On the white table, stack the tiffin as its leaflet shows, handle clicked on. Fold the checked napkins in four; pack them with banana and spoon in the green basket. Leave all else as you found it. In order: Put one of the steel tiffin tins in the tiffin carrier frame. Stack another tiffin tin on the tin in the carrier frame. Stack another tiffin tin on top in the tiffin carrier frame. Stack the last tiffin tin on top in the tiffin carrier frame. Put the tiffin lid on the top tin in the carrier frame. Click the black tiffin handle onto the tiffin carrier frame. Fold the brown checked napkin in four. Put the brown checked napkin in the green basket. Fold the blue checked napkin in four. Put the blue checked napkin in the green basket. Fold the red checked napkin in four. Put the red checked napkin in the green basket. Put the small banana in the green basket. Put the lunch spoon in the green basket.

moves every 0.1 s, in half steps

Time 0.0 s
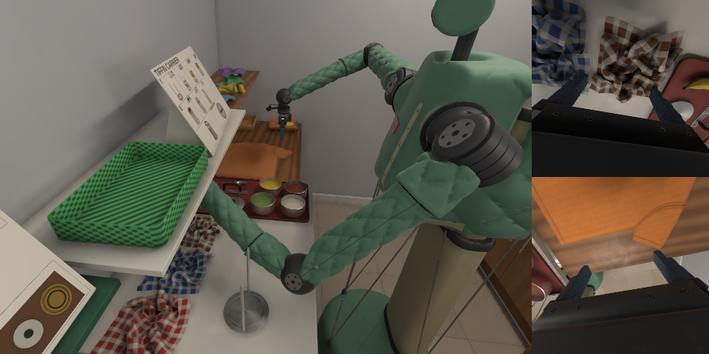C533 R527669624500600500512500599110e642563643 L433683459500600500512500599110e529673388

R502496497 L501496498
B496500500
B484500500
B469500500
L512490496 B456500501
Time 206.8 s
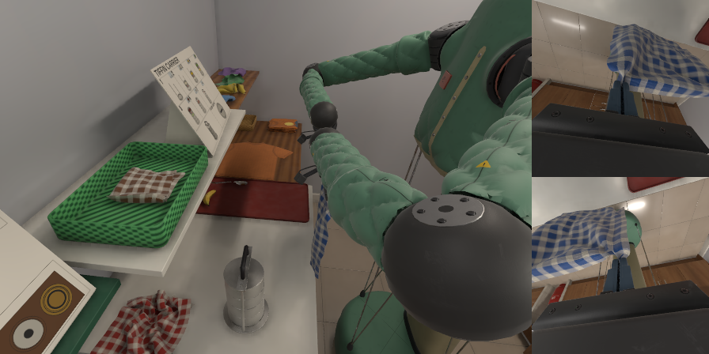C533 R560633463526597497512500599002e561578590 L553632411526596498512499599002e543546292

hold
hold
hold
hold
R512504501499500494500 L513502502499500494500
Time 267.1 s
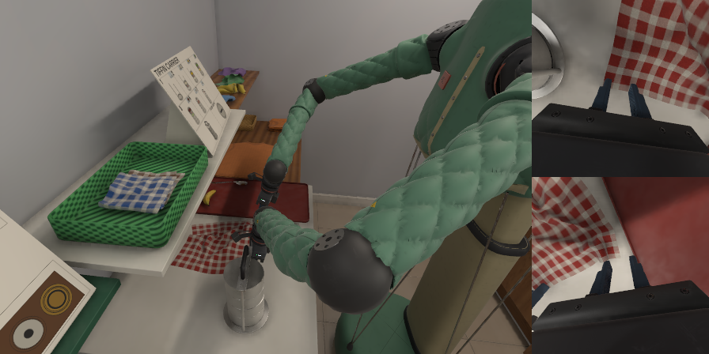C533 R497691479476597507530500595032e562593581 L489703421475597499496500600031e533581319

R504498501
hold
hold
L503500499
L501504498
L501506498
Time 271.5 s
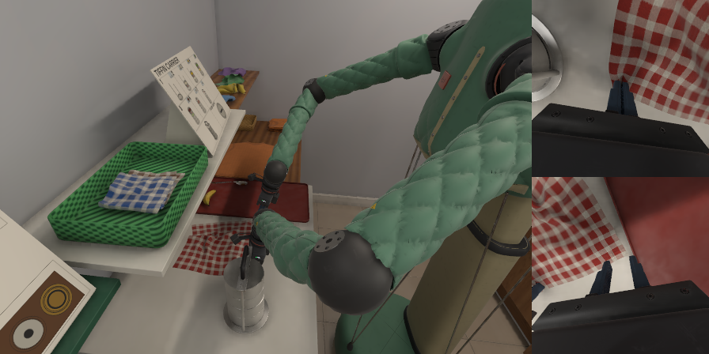C533 R497692479475597507528500596032e561593581 L488705420475597499496500600002e533583319

R493520493500482500500
R491528489500474500500
R492530490500474500500
R495526494500478500500
R498520496500486500500
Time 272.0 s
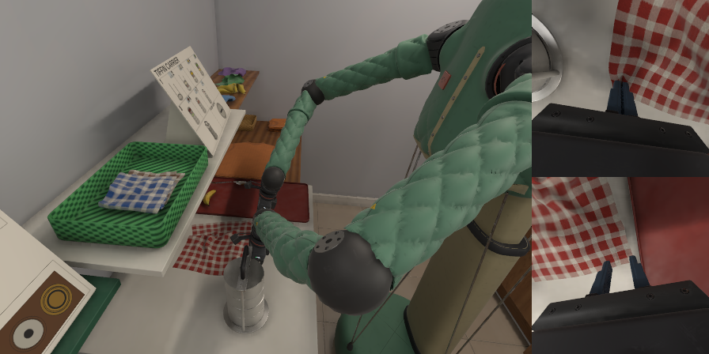C533 R494699476474597502508500600032e560594578 L488705420475597499496500600002e533583319

R498518499
R501518498
R503516499
R502510501
hold
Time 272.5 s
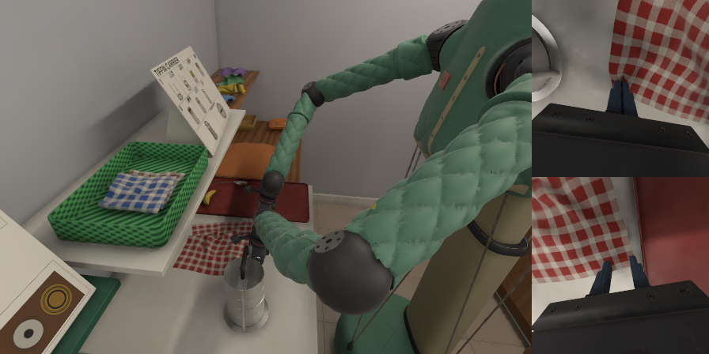C533 R494703476474597502507500600032e560595577 L488705420475597499496500600002e533583319

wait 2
R504500501
R504504501
R503506499
R502506501
hold
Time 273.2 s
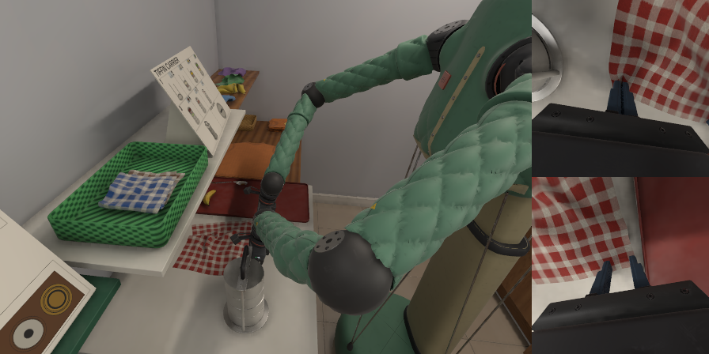C533 R494705476474597502507500600032e560596576 L488705420475597499496500600002e533583319

hold
R502500501500500500496
hold
R503498502500500500496
hold
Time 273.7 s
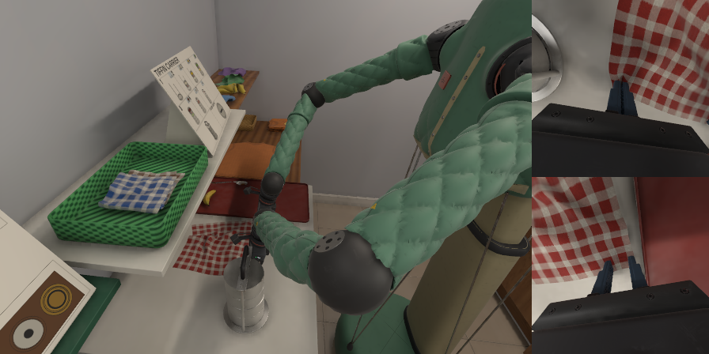C533 R494705476474597502507500600028e560596576 L488705420475597499496500600002e533583319

R502500501500500500496
hold
R502498501500500500496
hold
R502500501500500500496
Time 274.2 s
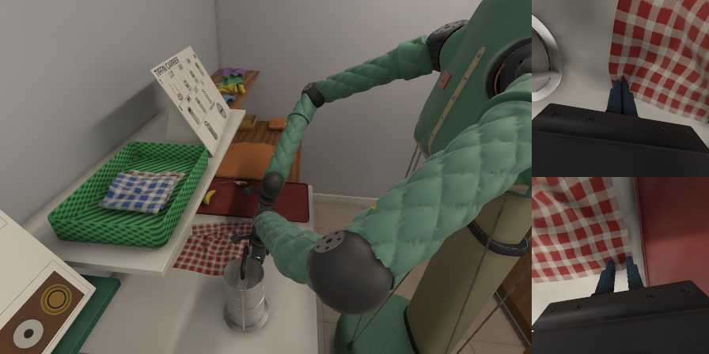C533 R494705476475597502507500600016e560596576 L488705420475597499496500600002e533583319

hold
R503498502500500500496
hold
R502500501500500500497
hold
